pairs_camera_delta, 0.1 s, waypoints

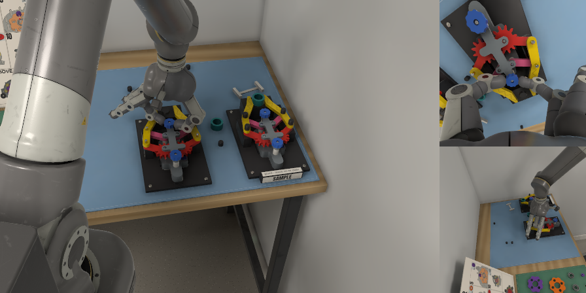R -120 -52 1163, -10 69 72, -95 -28 14, 22, tips 0 -25 158, 30 125 157, 0 20 161, -30 122 160. Base. Camera 1658, 5 -70 -71

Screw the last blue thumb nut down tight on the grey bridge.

position x=+0 y=+1 z=+1 rotation rx=-0.3 ry=+4.3 rz=+4.3 grip=-17 thumb thumb_x=+0 thumb_y=+5 thumb_z=-3 index index_x=+0 index_y=-6 index_z=+5 middle middle_x=+0 middle_y=-9 middle_z=-5 ring ring_x=+0 ring_y=-3 ring_z=+2 | base forward=-1 left=+0 turn_left=+0.0
